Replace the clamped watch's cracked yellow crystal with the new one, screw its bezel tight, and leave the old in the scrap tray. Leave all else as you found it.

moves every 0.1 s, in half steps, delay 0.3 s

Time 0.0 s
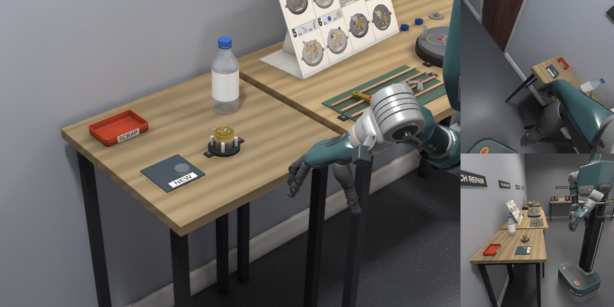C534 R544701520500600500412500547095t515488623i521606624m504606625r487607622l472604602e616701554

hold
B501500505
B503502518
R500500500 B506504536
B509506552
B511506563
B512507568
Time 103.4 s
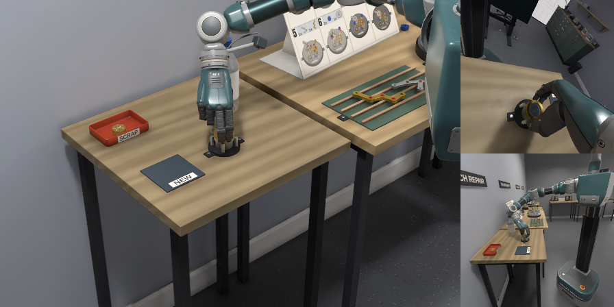C534 R497723610500600500502500400038t515519624i524573625m506573624r490542556l478542551e568649644

R501500498502588501500e560476522
R503500497502592501500
R501500498502578501500
R502502499502566501500
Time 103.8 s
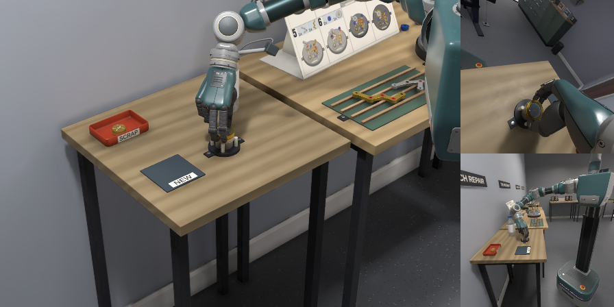C534 R497723610500600500464500407038t515519624i524573625m506573624r490543556l478542551e576647647

R502500499502562501500
R503500497502562501500
R501500498500560500500
R501500498500558500500
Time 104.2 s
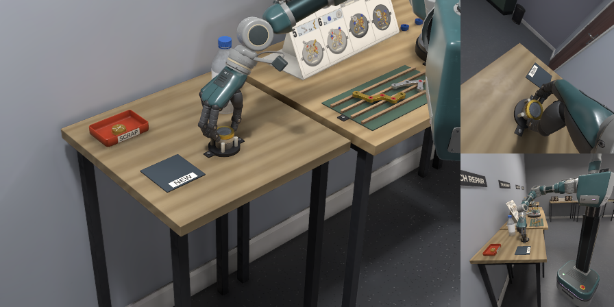C534 R497722610500600500421500439038t515520624i524573625m506573625r490543556l478542551e586643650

R501500498502560501500
R501500498502568501500
R501500498501576502500
R499500498501584502500
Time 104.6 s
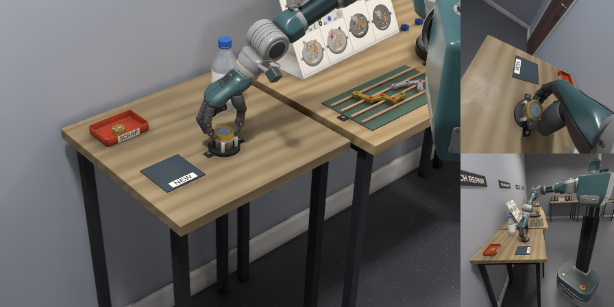C534 R498722610500600500403500477038t515520624i524574625m506574625r490543556l478542551e589642651

R499500498502598499500
R499498498502610499500e424532476
R502500499502616499500t503513497i499493499m499493498
R502498499502616501500
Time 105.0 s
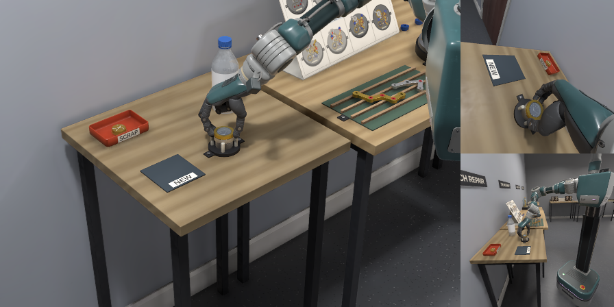C534 R498722610499600499405500532038t515520624i524574625m506574625r490543556l478542551e586646650

R502498499502618499500e412534452
R502498499501618498500
R503498497501616498500
R503498497501610498500e443530454
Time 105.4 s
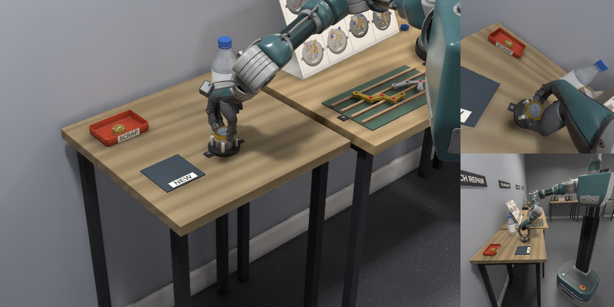C534 R498723610498600499458500591038t516519624i524573625m506573624r490543556l478542551e570653643

R503498497501588498500e455510465
R503498497501560498500t501510498i499496499m500496499e467488480
R503498497502532499500t500503500i500499500m500499500
Rt500499500i500501500m500501500e489484497
